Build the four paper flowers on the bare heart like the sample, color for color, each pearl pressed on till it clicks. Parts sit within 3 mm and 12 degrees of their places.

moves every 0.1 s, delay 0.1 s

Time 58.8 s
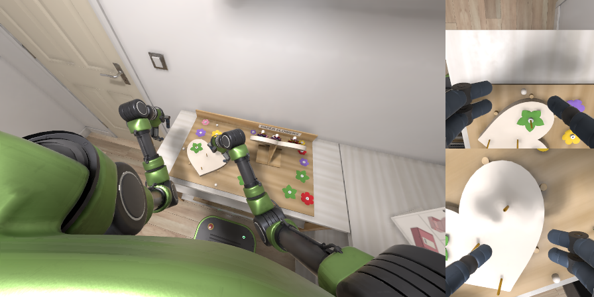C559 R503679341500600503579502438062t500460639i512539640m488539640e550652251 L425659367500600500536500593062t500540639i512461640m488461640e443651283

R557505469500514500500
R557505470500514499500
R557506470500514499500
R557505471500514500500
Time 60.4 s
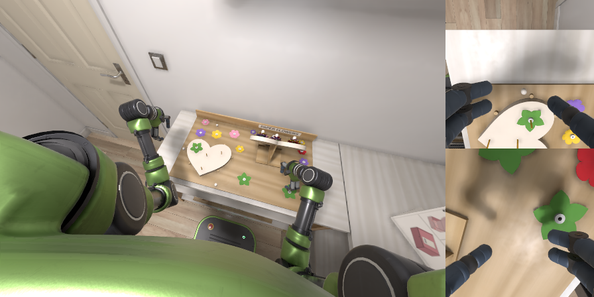C559 R585686314500600503522503403062t500460639i512539640m488539640e555655219 L425659368500600500536500593062t500540639i512461640m488461640e443651284

R560505517498515500500
R552507517498513499500
R540509514499510499500
R524507509499506499500
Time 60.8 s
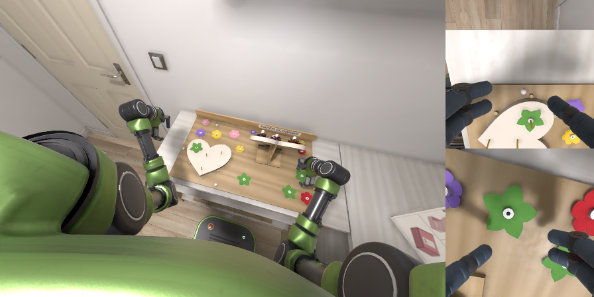C559 R606688320499600501504501400062t500460639i512539640m488539640e562655232 L425659367500600500536500593062t500540639i512461640m488461640e443651283

hold
hold
hold
hold
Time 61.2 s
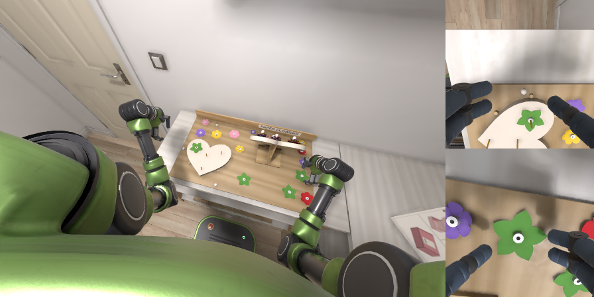C559 R612690322500600500499500400062t500460639i512539640m488539640e564655235 L425659367500600500536500593062t500540639i512461640m488461640e443651283

R500499499
R500505499501501500500
R499514499
R499520498500502500500
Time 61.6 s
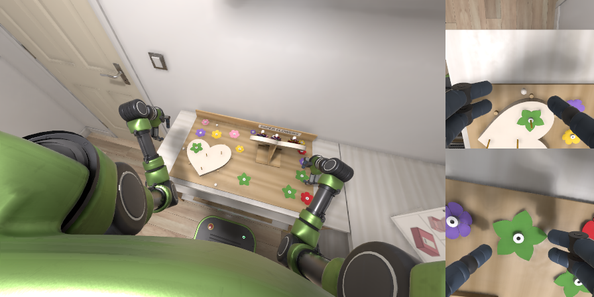C559 R612691322500600500498500400062t500460639i512539640m488539640e564655235 L425659367500600500536500593062t500540639i512461640m488461640e443651283

R499519498500501500500
R500513499
hold
hold
